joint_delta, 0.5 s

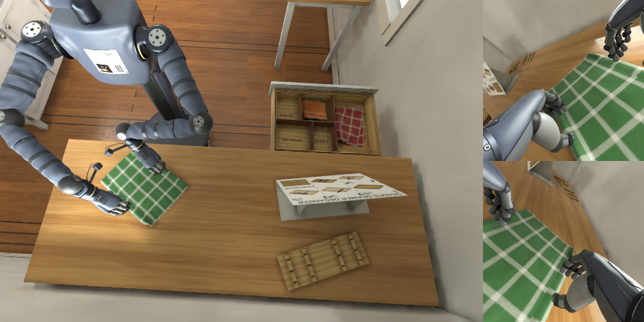R joints 84 16 -107 65 107 -34 -19, 631 16 195, -3 3 -100, 50 86 1, 42, tips 15 18 125, 21 75 126, 4 75 125, -12 76 122, -28 77 109. L joints 69 31 -93 117 36 -108 127, 470 130 195, 3 -2 -100, -73 -69 -1, 42, tips 15 -19 124, 21 -75 125, 4 -76 125, -12 -76 122, -27 -78 110. Torso joints 743. Base. Camera 746 539 1202, -30 0 -95, -3 100 1

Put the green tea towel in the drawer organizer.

R494497497494503505493501t500500500i500500500m500500500r500500500l500500500 L492500494500491503505501t500500500i500500500m500500500r500500500l500500500 T499 B500500500
